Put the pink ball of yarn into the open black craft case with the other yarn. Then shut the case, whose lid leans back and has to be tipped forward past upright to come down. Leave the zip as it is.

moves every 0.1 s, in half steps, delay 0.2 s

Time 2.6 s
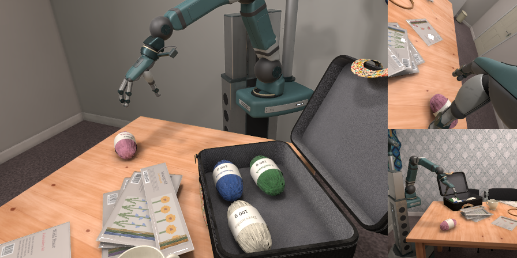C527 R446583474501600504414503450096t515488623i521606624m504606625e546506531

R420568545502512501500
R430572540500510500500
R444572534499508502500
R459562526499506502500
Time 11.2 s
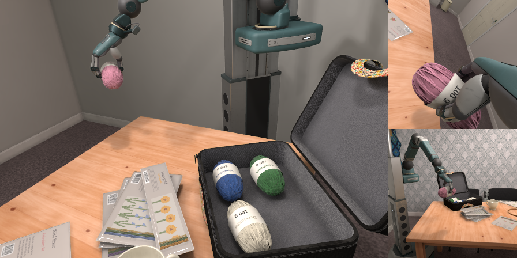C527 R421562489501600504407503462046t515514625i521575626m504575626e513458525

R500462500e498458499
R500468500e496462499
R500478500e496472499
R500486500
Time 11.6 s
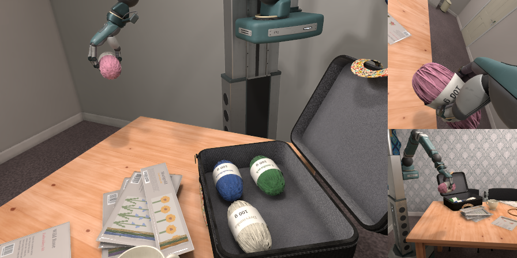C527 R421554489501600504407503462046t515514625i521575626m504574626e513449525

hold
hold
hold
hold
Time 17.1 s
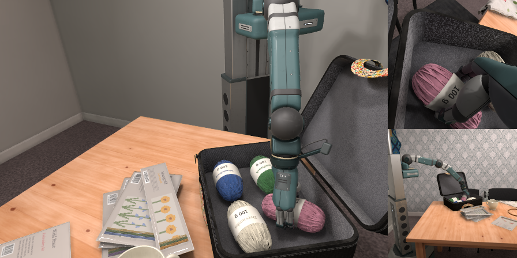C527 R551631383529592526454537420057t514508624i521579626m504579626e558517463

Rt500498500m500505501
Ri500502500m500505500
Rm500505500
Ri500501500m500505500
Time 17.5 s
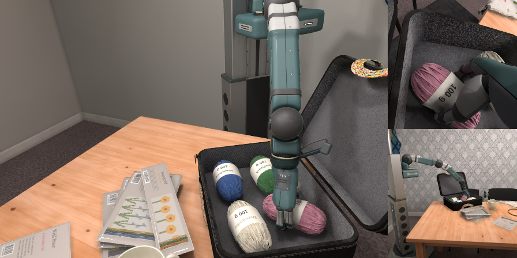C527 R551631383529592526454537420064t514505624i521584626m504585628e558517463

Rm500505500
Rm500505500
Rm500505500
Ri500504501m500513498
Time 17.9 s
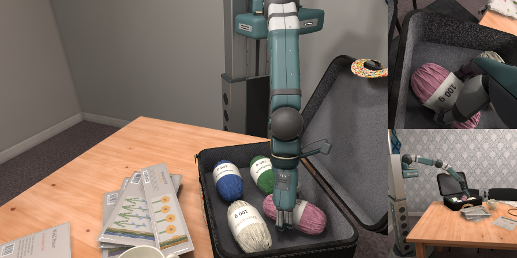C527 R551631383529592526454537420069t514504624i521585626m504591627e558517463

R502498501m500513498
R501496502i500504500
R501494502i500505500
R501492502
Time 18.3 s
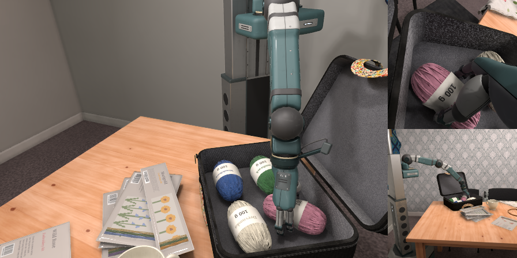C527 R551631383529592526454537420078t514504624i521589627m504605626e558517462

R499482498i500504500
R496468493i500504500
R493448494i500504500
R492428498i500504499
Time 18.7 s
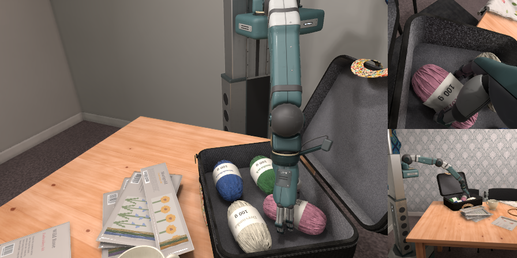C527 R551628383529592526454537420082t514504624i521595626m504606625e558514462

R492410512498502499500i500506499
R494404534496504499500
R499418566490508499500
R504440595482514499500i500503499
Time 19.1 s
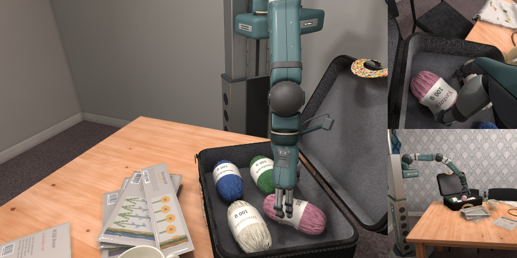C527 R550613384529592525453536420085t514504624i521602625m504606625e557500462

R506464614476518497500
R508480621474520497500
R512492624472520496500
R514496623468520495500
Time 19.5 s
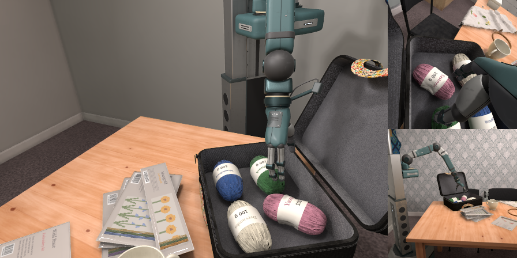C527 R551602403531595507444525421087t514504624i521605624m504606625e557472468

R519496620466520494500
R522496617467518492500
R526498612467516492500
R529500606465514492500
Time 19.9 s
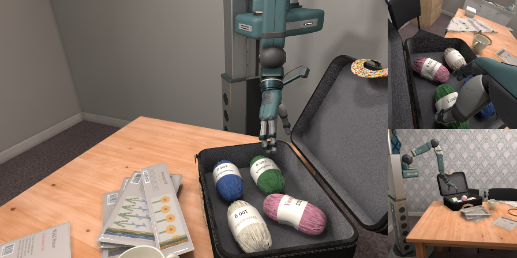C527 R554600426533592480434508425087t514504624i521606624m504606625e556463472

R539500595465510490500
R549500583464506487500
R559500563463500485500
R568500545463494485500
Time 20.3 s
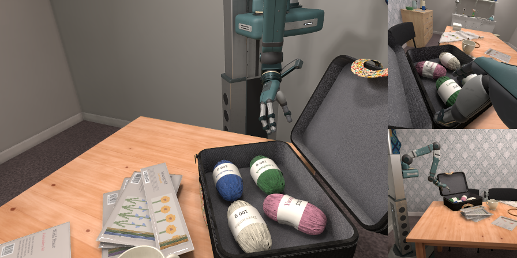C527 R561598446535582456428494431087t514504624i521606624m504606625e556471468

R574498526467488484500
R573496513469486485500
R568488501475486486500
R562478493479484488500
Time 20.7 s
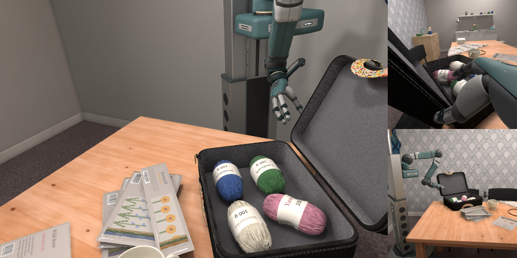C527 R574596453545565439429484431087t514504624i521606624m504606625e564490462

R565460484479484488500
R569446476479482488500
R566442473482484489500
R555446476486486492500
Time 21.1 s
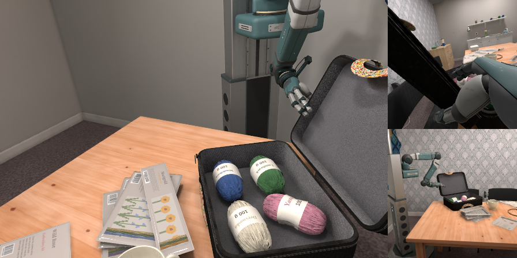C527 R588589450557551435436478427087t514504624i521606624m504606625e576496461

R539458482489490495500
R527472487493494496500
R515486492
hold
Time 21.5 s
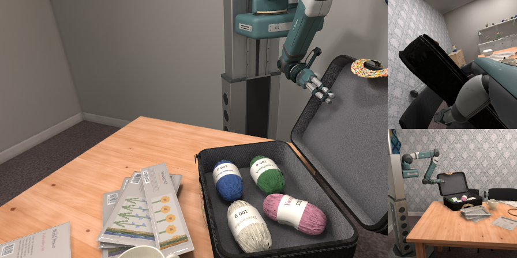C527 R598579446565542436441474423087t514504624i521606624m504606625e585488463

hold
hold
R486492498501504496500
R471484498500510492500
R453476497501516488500
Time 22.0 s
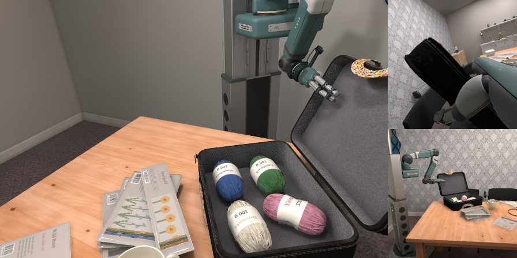C527 R599578445566541436441474423087t514504624i521606624m504606625e587486463

R439472495502520486500
R423470494501524482500t501500500
R412474495500528479500t502500500
R404482495500530477500t502502501
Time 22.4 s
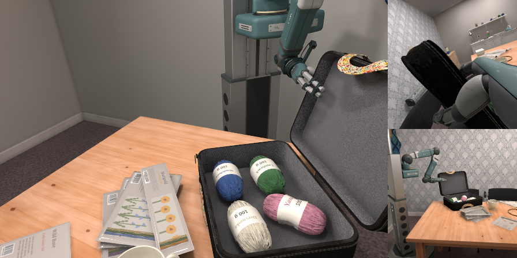C527 R589573444561536429431481430088t515503624i521606624m504606625e580483463

R399488496501532475500t502504501
R399496497501532475500t501506501
R401504498501532475500t500506501
R403512497502532473500
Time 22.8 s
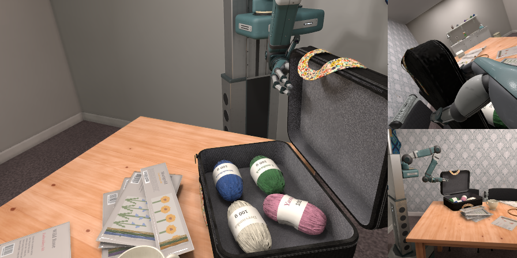C527 R569568443549527417415494447088t519504625i521606624m504606625e564479464

R407516498503530474500t498499500
R411522499504530472500t496498499
R417528499506528471500t495497499
R421538498507526469500
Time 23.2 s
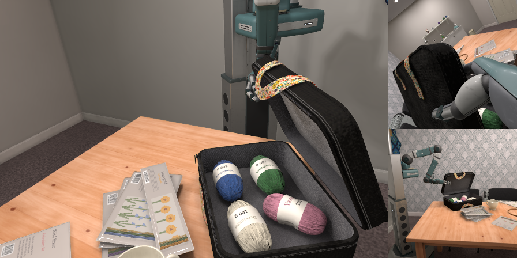C527 R549571443535520408406512467084t518507626i521606624m504606625e550478467

R423546498509526469500i500498501
R428552498509526469500i500495502
R434554497509524469500i501494502
R442556500509524469500i501495502
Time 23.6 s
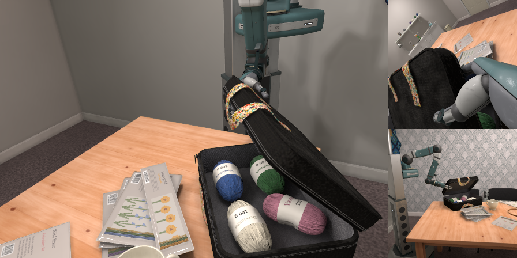C527 R533579442521518404407534486086t514505625i521605624m504606625e539479471

R446558501510524467500i501499501
R452556499510522467500i501503499
R459552498511520470500t501500499i500508497
R468544501510518472500
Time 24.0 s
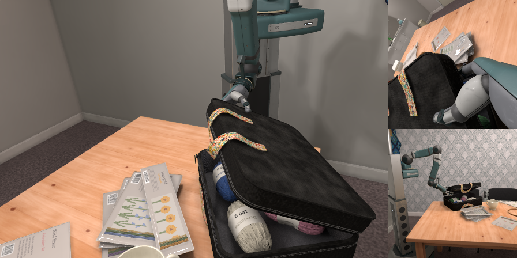C527 R522591441510519402417555502084t514504625i521601626m504606625e533481473

R474536503509516476500t499500500i499504499
R481526507508512481500i499495502
R486520513506510487500t499500500
R487512530504510493500i501492503
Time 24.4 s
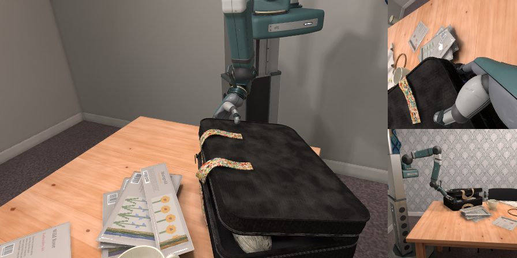C527 R516600441502523403430570515089t514504624i521609623m504606625e530483474

R488506547504510495500i502494502
R490502555502510499500i502497501
R493500552500508500500i502502499
R495500532500506500500i500506498
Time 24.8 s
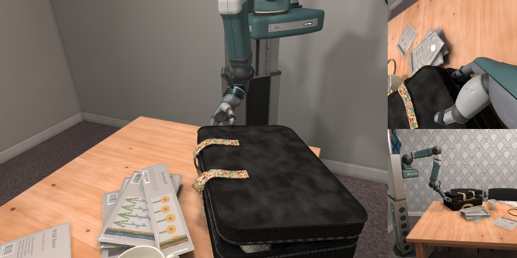C527 R513602448496526403436573522084t513504624i521601626m504606625e527483476

R497500512
Ri499505498
hold
hold
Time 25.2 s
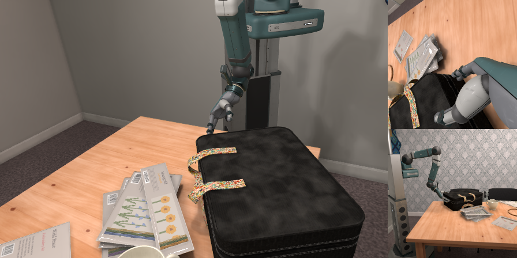C527 R513602453493526404436573524086t513504624i522604625m504606625e524484478

hold
R500488515500502500500t502488501i500501500m500497500
R497478530500506500500t502486500i500504499m500500499
R496468543500508500500t502487499m500501500
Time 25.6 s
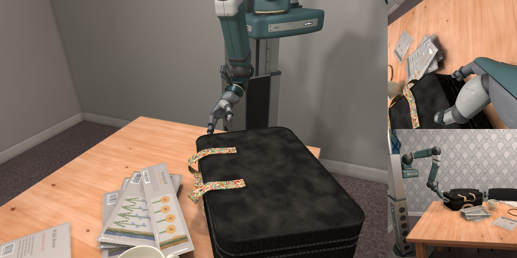C527 R513602453493526404436573524085t513504624i521601626m504606625e524484478

R495466546500508500500i500503499
R496470541502508501500
R497476530500506500500
R499488518500504500500
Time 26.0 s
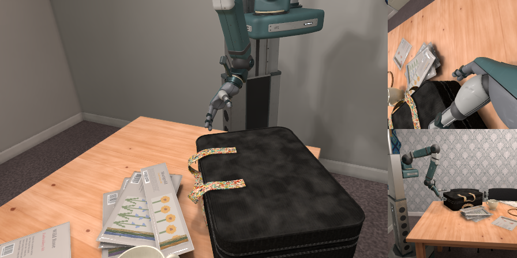C527 R512596462488526404438573528096t515489623i521605625m504607625e521480481

hold
R500500500
hold
hold
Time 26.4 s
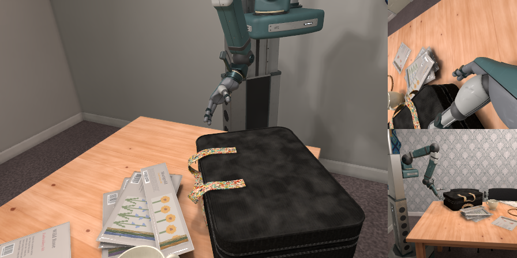C527 R511594465486527405438573530096t515488623i521606624m504607625e520478483

hold
hold
hold
hold
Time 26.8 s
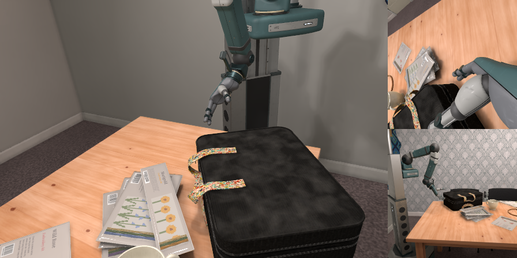C527 R511594465486527405438573530096t515488623i521606624m504607625e520478483

hold
hold
hold
hold
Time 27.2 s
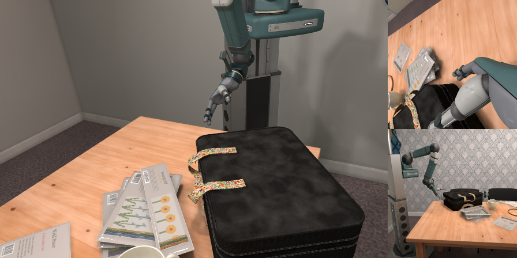C527 R511594465486527405438573530096t515488623i521606624m504607625e520478483

done
